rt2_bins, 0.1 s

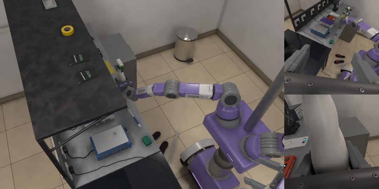R 482 -746 130, 1 -96 -27, -100 -1 0, 60. L 341 272 621, 30 -82 -49, -94 -34 -1, 94. Camera 852 386 1497, -26 -55 -80, -90 43 1

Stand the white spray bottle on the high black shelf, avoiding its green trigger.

0 128 128 135 128 128 128 114 128 128 135 128 128 128 0
